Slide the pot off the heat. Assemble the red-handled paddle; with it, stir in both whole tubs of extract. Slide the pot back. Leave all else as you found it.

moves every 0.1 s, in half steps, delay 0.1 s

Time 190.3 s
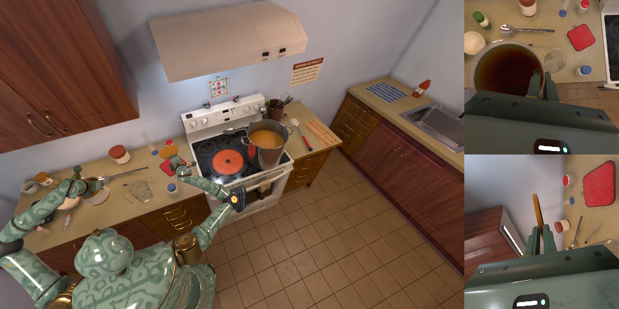C551 R413713431444526579515597479009e504736367 L335703377483582554598510514008e296677297

B502446500
B502444499
B502443499
B502443499
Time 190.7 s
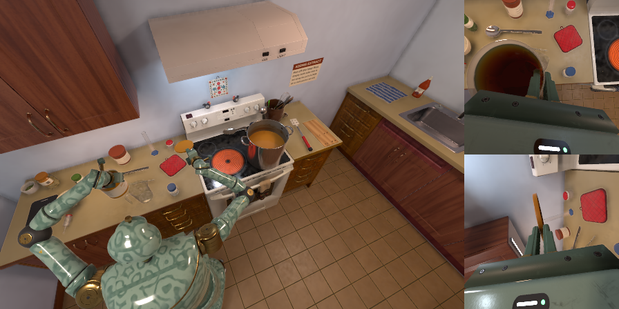C551 R433714441444526579515597479009e526736378 L355703387483582554598511514008e318677308

B502442499
B502442500
B503440500
B502440499
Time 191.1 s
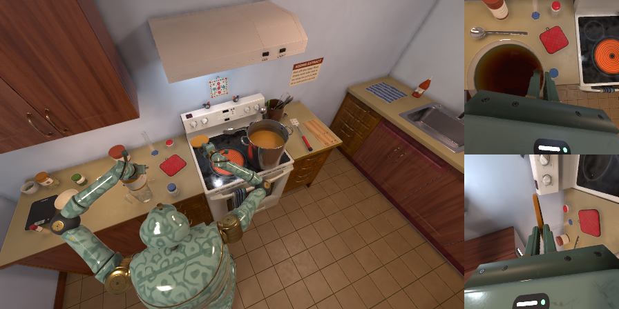C551 R457714452444526579515597479009e550736389 L379703398483582554598510514008e342677320

B502441499
B502440499
B502439499
B502440500
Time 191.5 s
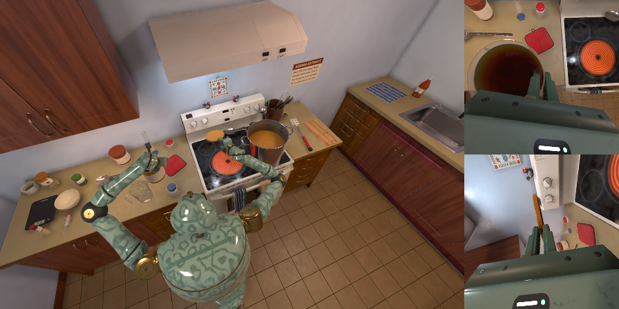C551 R482714463445526579515597479009e575736400 L403703410484582554599510514008e367677331

B503442500
B502442499
B502441499
B502441499
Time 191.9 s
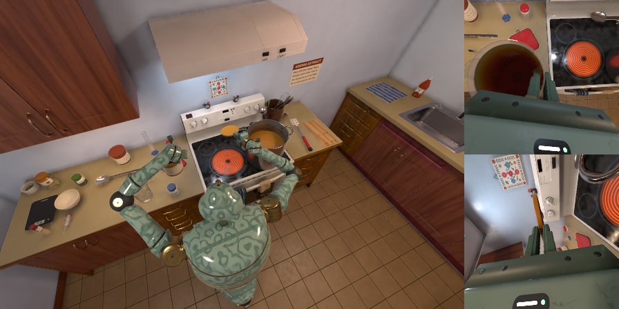C551 R506714474445526579515596478009e599736411 L427703421484583554599510514008e390677343

B502442499
B502443499
B502445500
B502445500
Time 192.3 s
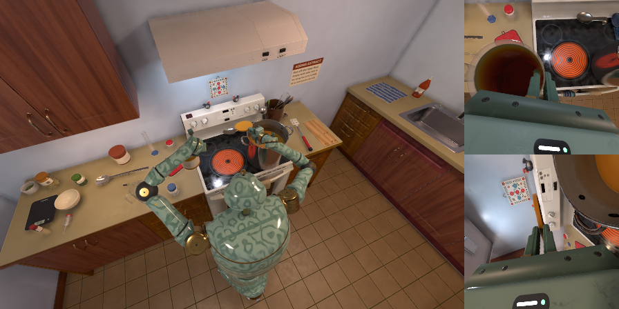C551 R530714485445526579515597478009e622736422 L452703433484582554599511513008e414677354

B502447500
B502448499
B502450499
B502450499
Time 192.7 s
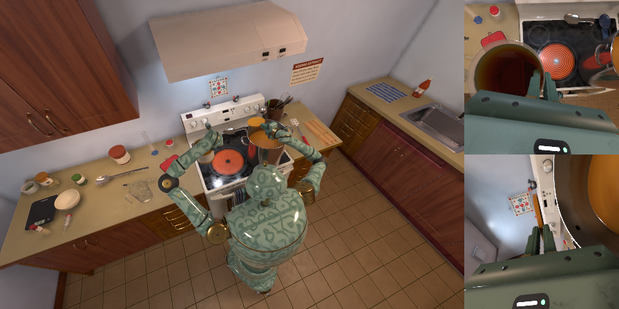C551 R552714495445526579515597478009e644736431 L473703443484582554599511513008e435677364

B502452500
B502454500
B501456499
B501457499
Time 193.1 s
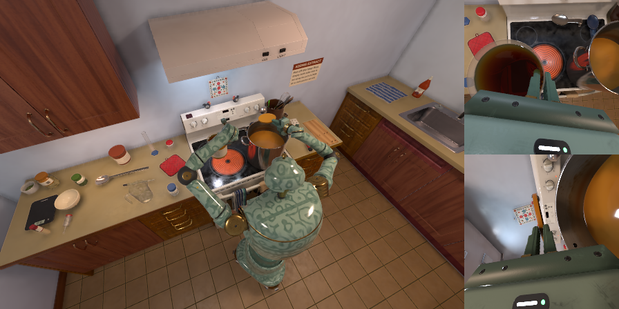C551 R571714504445526579515597478009e663736440 L492703452484583554599511513008e454677373

B502459500
B502461500
B501464500
B501465499
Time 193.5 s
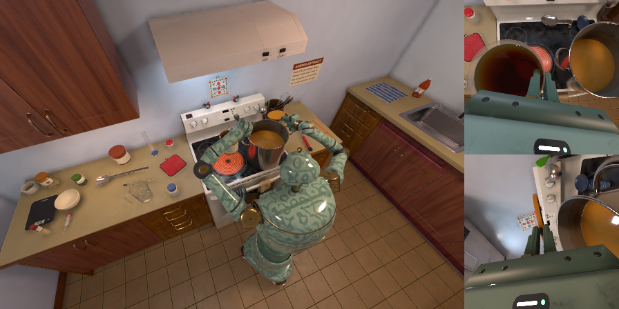C551 R588714512445526579515597478009e679736447 L509703459484583554599511513008e470677380

B501468499
B501470500
B501472500
B501474500
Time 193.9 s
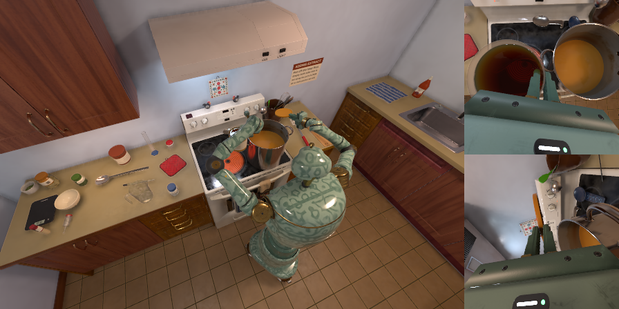C551 R601714518445526580515597478009e691736453 L522703465484583554599511513008e482677386

B501477500
B501480500
B501481499
B500484499
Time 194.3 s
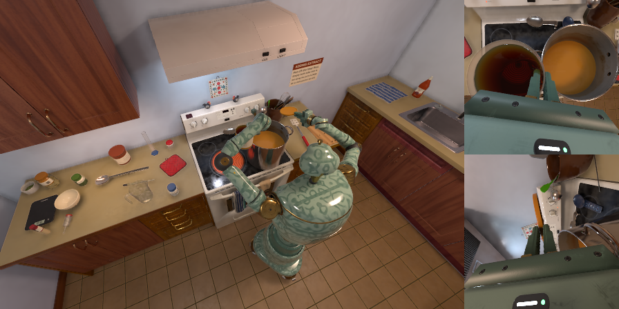C551 R610714522445526580515597478009e700736457 L531703469484582554599511513008e491677390

B500487500
B500490500
B501492500
B501495500
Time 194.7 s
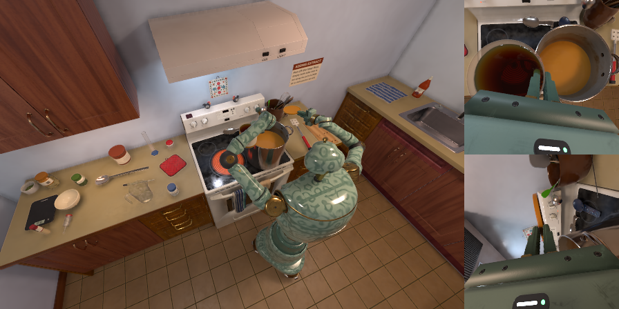C551 R615714524445526580515597478009e705736459 L536703472484582554599511513008e496677392

B500497500
hold
hold
hold
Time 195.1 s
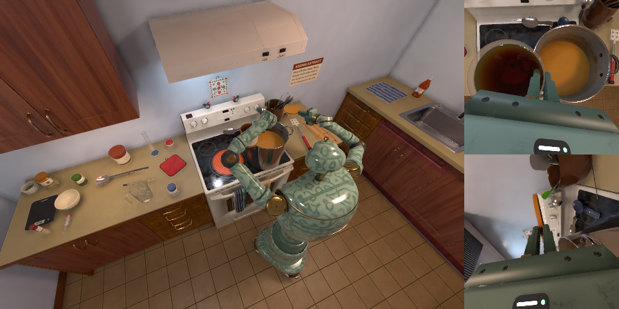C551 R616714524445526580515597478009e705736459 L537703472484582554599511513008e496677392

hold
hold
hold
hold
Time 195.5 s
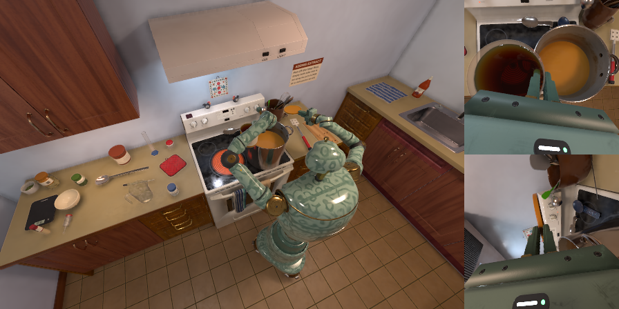C551 R616714524445526580515597478009e705736459 L537703472484582554599511513008e496677392

L512490499
L522492507501500504500
L538494518499502503500
L551496526499502503500
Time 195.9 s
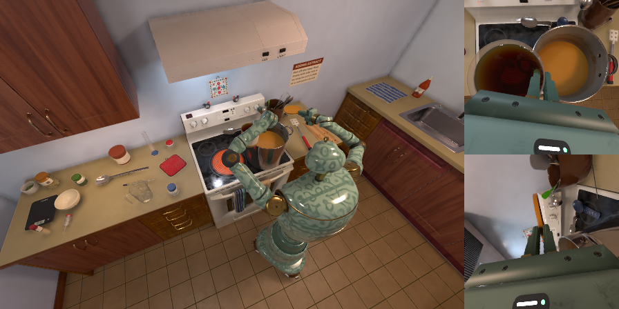C551 R616714524446526580515597478009e705736459 L540703474485583554599510513008e499677396

L559498531501502502500
L561498531501502502500
L561496531501502502500
L561496531501502502500
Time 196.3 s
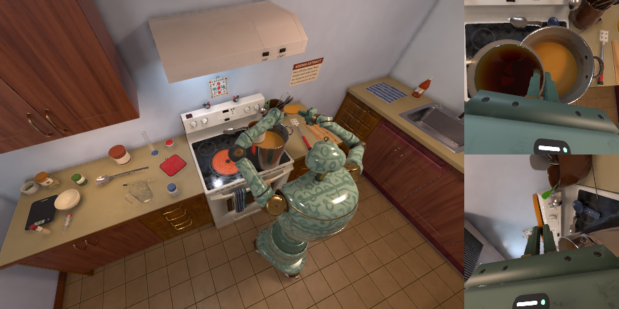C551 R616714524446526580515597478009e705736459 L553705482489583555599506511008e509677405

L561496531
L559496531501502502500
L558496529500502500500
L555496528502502499500
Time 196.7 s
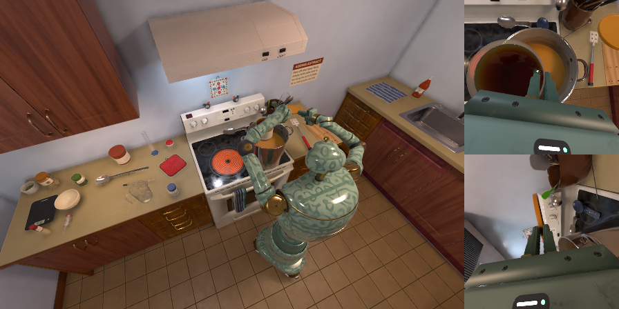C551 R616714525446526580515597478009e705736459 L567706491493583555600503510008e521678413

L550494525502500499500
L546492522501500497500
L544490519501502494500
L539490515503502493500
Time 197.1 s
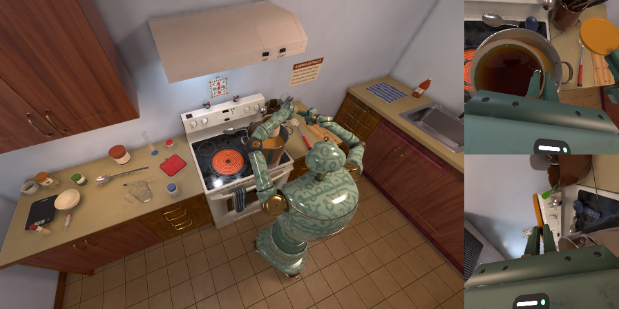C551 R616714525446526580515597478009e705736459 L578707498498583555600496509008e530681418

L532490512502500492500
L525488510502500489500
L521486506503500486500
L514484500502500484500
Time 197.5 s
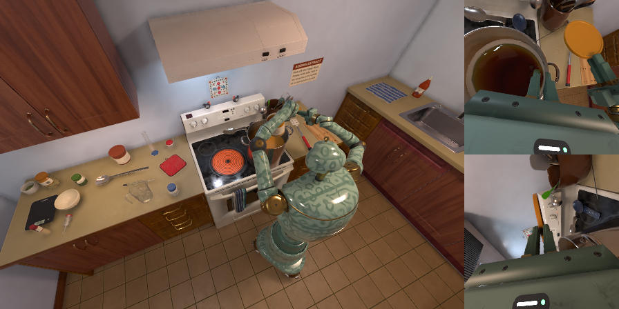C551 R616714525445526580515597478009e705736459 L585707502508582557598484508008e533684420

L509482496502500482500
L506482494501500480500
L502484492501500480500
L500484493502500482500
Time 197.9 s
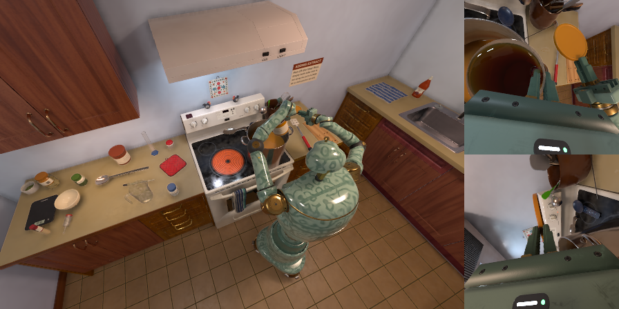C551 R616714525445526580515597478009e705736459 L588705502523578558594467508008e528688421

L498484494502500482500
L500486493501500480500
L500488493501500480500
L498488494502500482500
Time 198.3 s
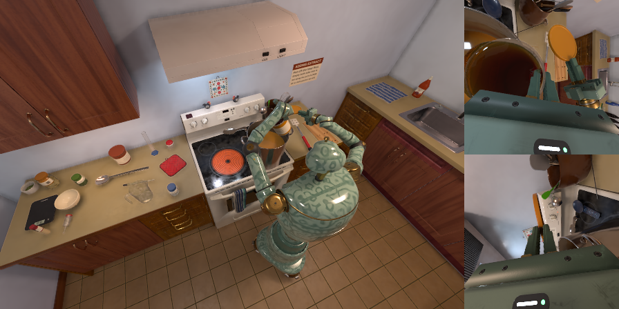C551 R616714525445526580515597478009e705736459 L588704502536572559587451507008e522694421

L496488493502500482500
L497488492501500480500
L496490493501500480500
L496490493502500482500
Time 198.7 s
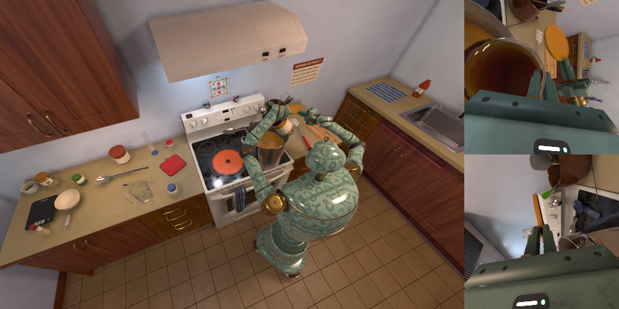C551 R616714525445526580515597478009e705736459 L588703502547565560578437506008e517701421

L494490494502500482500
L494488494501500480500
L491488494503500479500
L490488492503500479500
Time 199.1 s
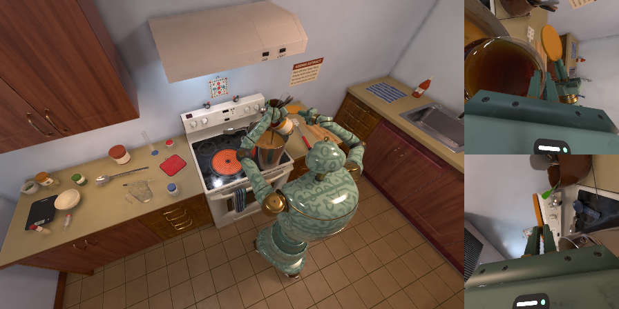C551 R616714525445526580515597478009e705736459 L586703502557556561567426506007e513708420

L490486492501500480500
L489486495500500478500
L489484495502500477500e488552493
L487484494502500477500e487554492
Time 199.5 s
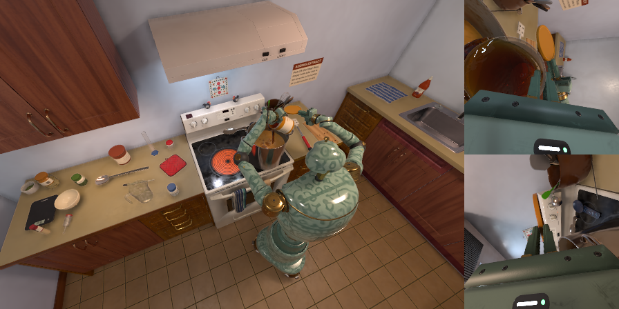C551 R616714524445526580515597478009e705736459 L584701502566543561552414505007e510716419

L485482496502500477500e485542488
L484482494503500479500e487536487
L484482494502500477500e488538486
L484480494503500476500e488538486
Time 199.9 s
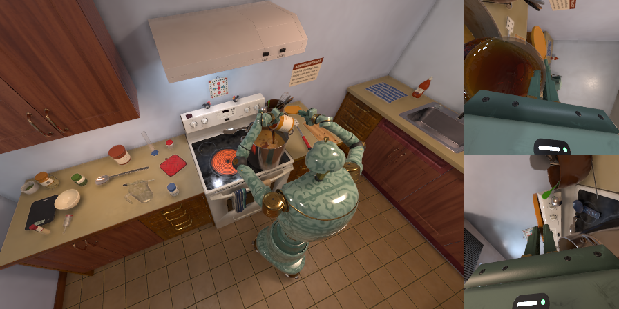C551 R616714524445526580515597478009e705736459 L581699502571532562539408503007e508724418

L482482495503500476500e491542487
L479482494501500476500e495540489
L481482493501502476500e494538487
L481482493502500474500e496540486
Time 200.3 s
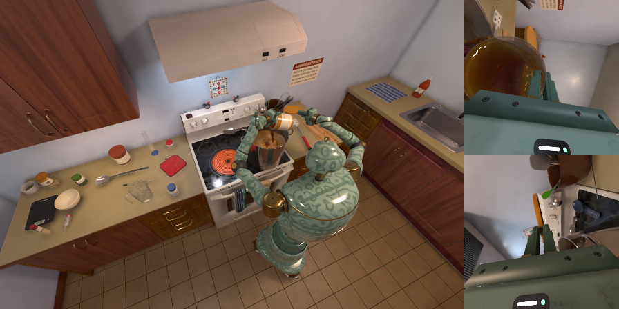C551 R616714524445526580515597478009e705736459 L576696501576518562521402502007e507732416

L481484493502500474500e497542485
L480484492501500473500e499544484
L479484490503500472500e503546486
L479486490503502472500e502546484
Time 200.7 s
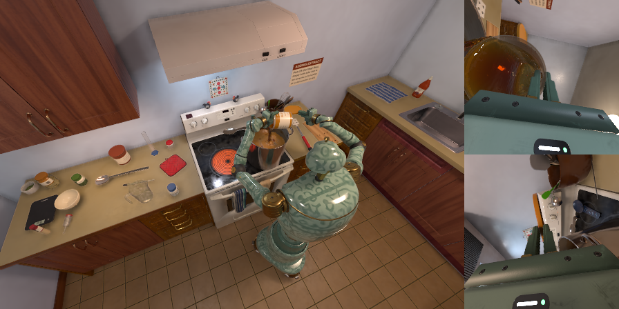C551 R616714524445526580515597478009e705736459 L571693499578499563499400500007e507740414

L479486490503500472500e503544483
L476486489501500473500e508546483
L477486487503500472500e513548484
L480488487504500473500e513546484
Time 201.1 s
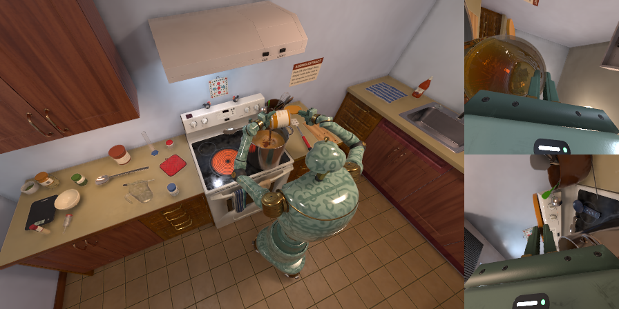C551 R616714524445526580515597478009e705736459 L566691498577485562481402499007e508749411

L488492493501502483500e509528489
Le503514493
L502496499501500497500e501508494
Le499510496
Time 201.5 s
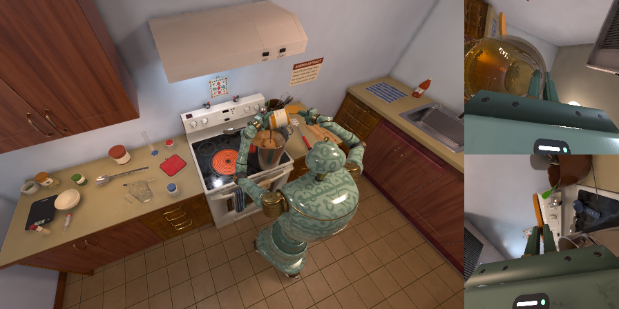C551 R616714524445526580515597478009e705736459 L564690497575477562472404498007e509752410

Le499508496
Le499508496
Le499508496
Le499508496
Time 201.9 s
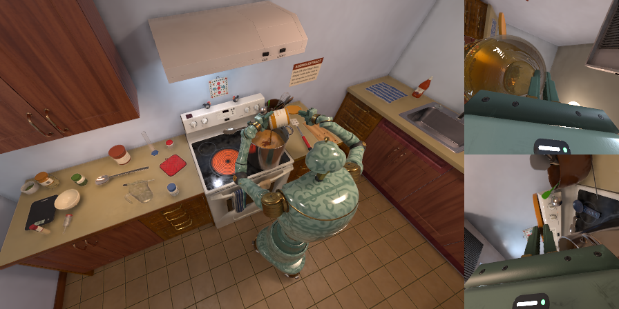C551 R616714524445526580515597478009e705736459 L564690496575476562472404497007e509752410

Le499508496
Le499508496
Le501508494
L492494496501500490500
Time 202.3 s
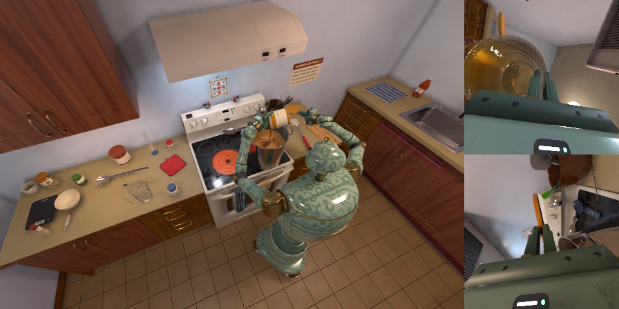C551 R616714524445526580515597478009e705736459 L564690496575476562472404497007e509752410

L482490491501500480500
L482492491501500480500
L488494493502500484500
L495496496
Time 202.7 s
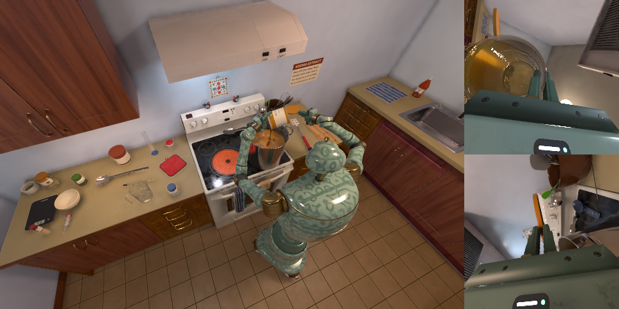C551 R616714524445526580515597478009e705736459 L561689495572468562461408497007e511756409

hold
L499496498501500497500
hold
L499496498499500496500
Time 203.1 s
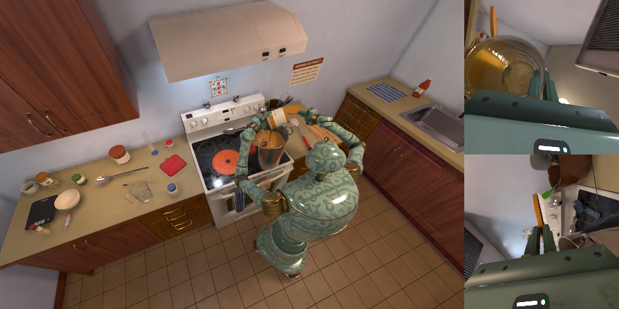C551 R616714524445526580515597478009e705736459 L560688495571466562459409497007e512757409

L498496497
L499496496502500496500
hold
L499498498501500497500
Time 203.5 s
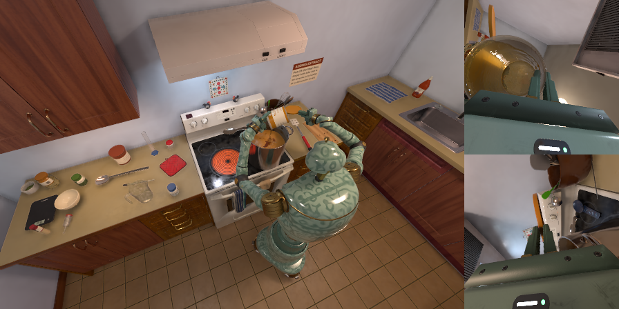C551 R616714524445526580515597478009e705736459 L560688495570464562457410496007e512758408

L497498499499500496500
hold
L498496497501500497500
L498496497501500497500
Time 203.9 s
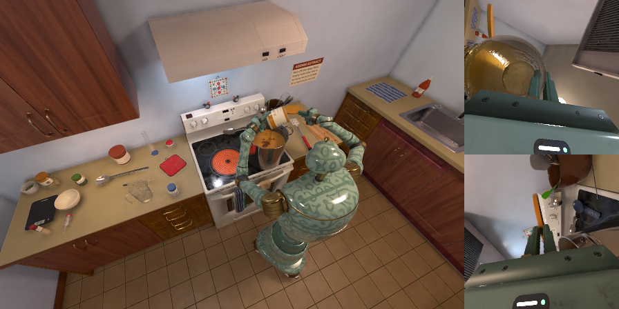C551 R616714524445526580515597478009e705736459 L559688495569463562456410496007e512758408

L499496498499500496500
L499496498
L498496497502500496500
L498498497502500496500
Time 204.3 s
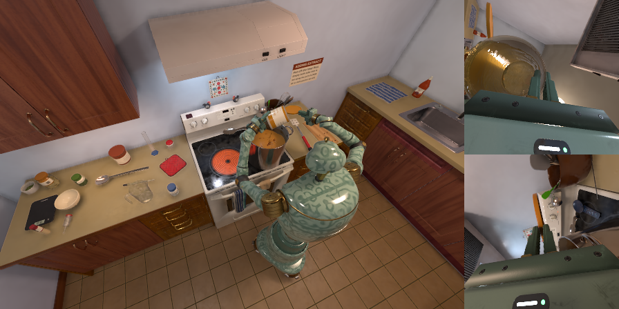C551 R616714524445526580515597478009e705736459 L559688495569462562454411497007e513759408

L499498498
L499496498499500496500
hold
L498498497501500497500
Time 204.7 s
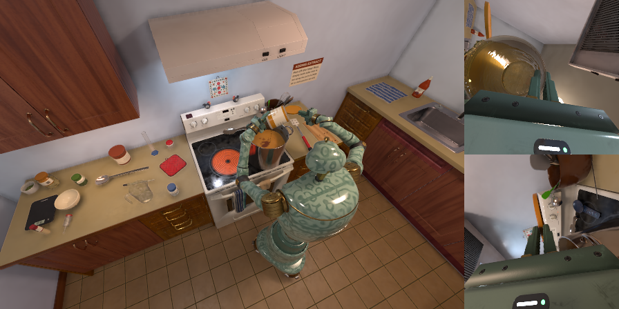C551 R616714524445526580515597478009e705736459 L558688494568460562452412496007e513759408

L498498497501500497500
L499498498501500497500
L499498498501500497500
L499498498499500496500
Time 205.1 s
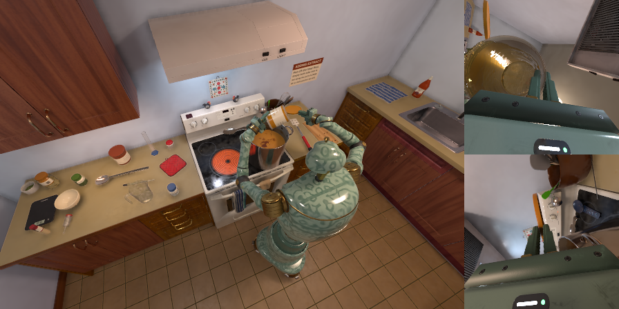C551 R616714524445526580515597478009e705736459 L558688494568459562451413496007e514760408

L498496497
L498496497502500496500
L499496498502500496500
L499498498
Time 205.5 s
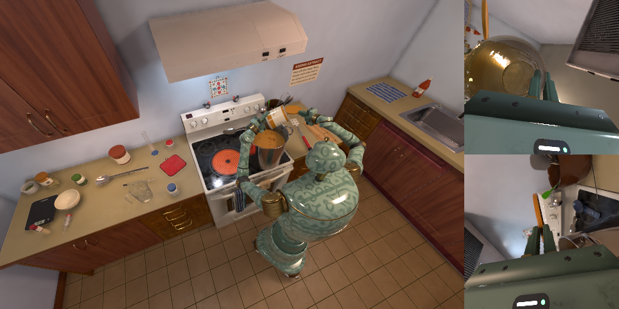C551 R616714524445526580515597478009e705736459 L557687494567458561449414496007e514761408

L499496498499500496500
L498496497
L498496497501500497500
L499498498501500497500
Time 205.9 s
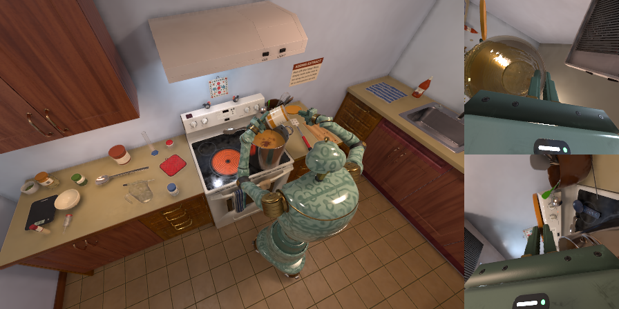C551 R616714524445526580515597478009e705736459 L557687494566457561448415496007e515761407

L499498498
L499498498501500497500
L498496497501500494500
hold
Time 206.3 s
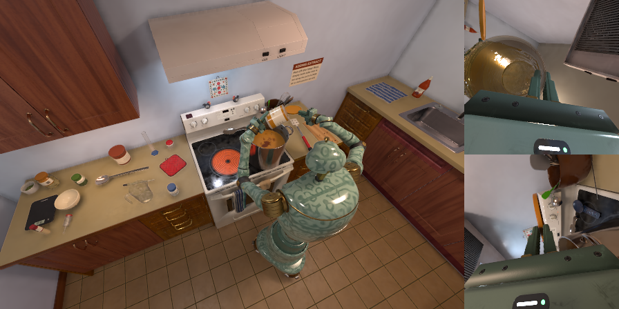C551 R616714524445526580515597478009e705736459 L556687494565455561446416496007e515762407

L499498498
L499498498501500497500
hold
L498498497499500496500
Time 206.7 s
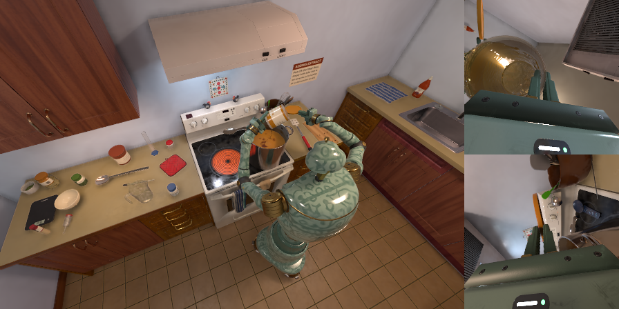C551 R616714524445526580515597478009e705736459 L556687494564454561445417495007e516762407

hold
L499496498501500497500
L499496498501500497500
L498496497501500497500
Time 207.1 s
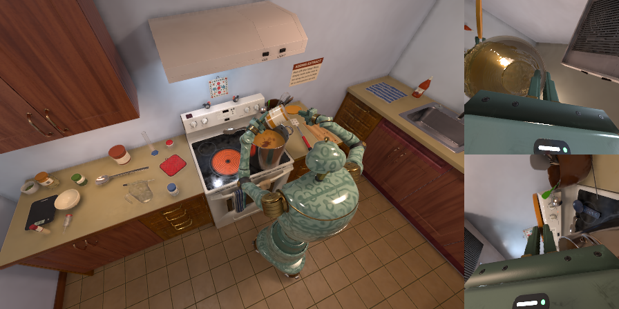C551 R616714524445526580515597478009e705736459 L556687493564453561444417495007e516763407

L498496497502500496500
hold
L499498498499500496500
hold
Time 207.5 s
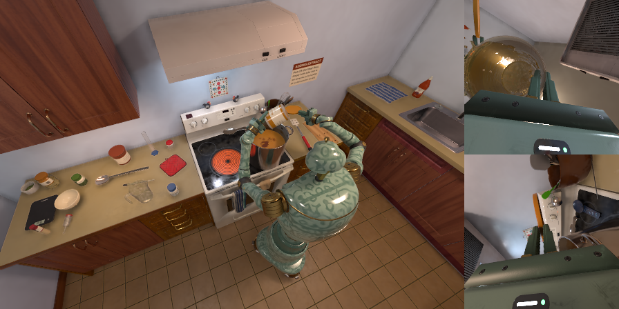C551 R616714524445526580515597478009e705736459 L555687493563452561442418495007e517763407

L498496497501500497500
L496496498501500497500
L499498498501500497500
L499498498501500497500
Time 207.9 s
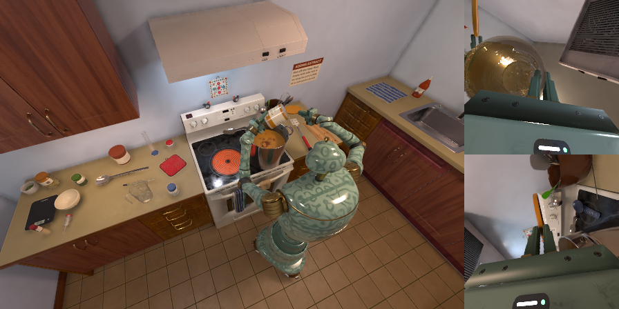C551 R616714524445526580515597478009e705736459 L555687493562451561441419495007e517764407

hold
hold
hold
hold
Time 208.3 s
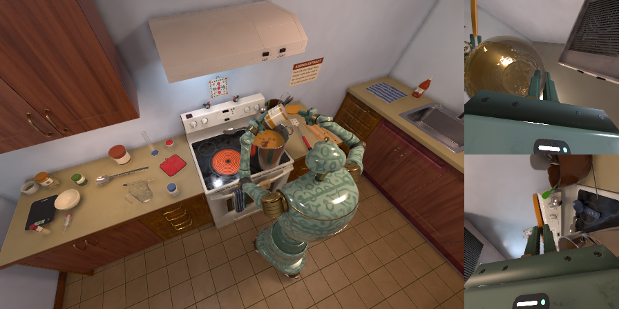C551 R616714524445526580515597478009e705736459 L554686493562451561441420495007e517764407

hold
L501498497501500497500
hold
L499498498501500497500
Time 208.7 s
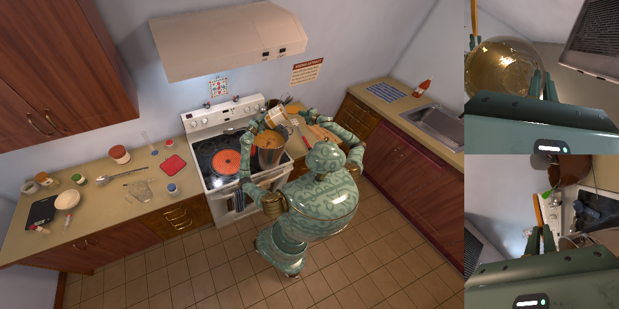C551 R616714524445526580515597478009e705736459 L555687493561450561440420495007e517764407

L499498498501500497500
L498498497499500496500
L498496497
L499496498501500497500
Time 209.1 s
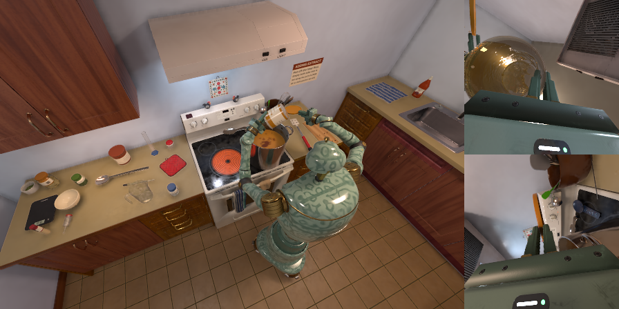C551 R616714524445526580515597478009e705736459 L554686493560449561438421495007e518765407

L497496499
L497498499501500497500
L498498497502500496500
L498498497501500494500
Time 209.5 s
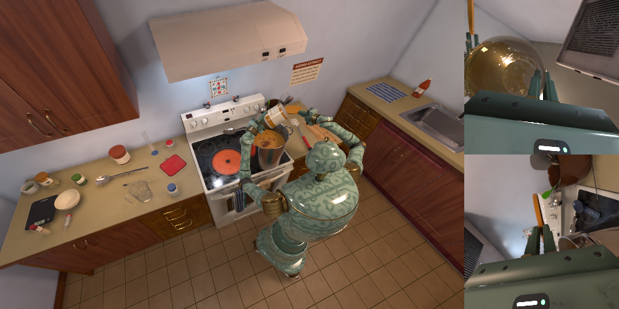C551 R616714524445526580515597478009e705736459 L553686493560448561437422495007e519765407

hold
L499496498
L498496497501500497500
hold
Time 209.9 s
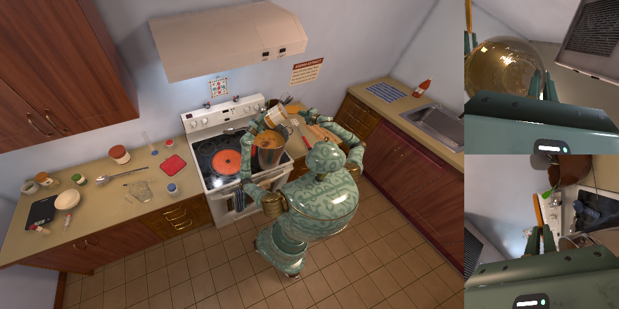C551 R616714524445526580515597478009e705736459 L553686493559447561436423495007e519765406

L499498498501500497500
L499498498499500496500
L499498498
L498498497501500497500
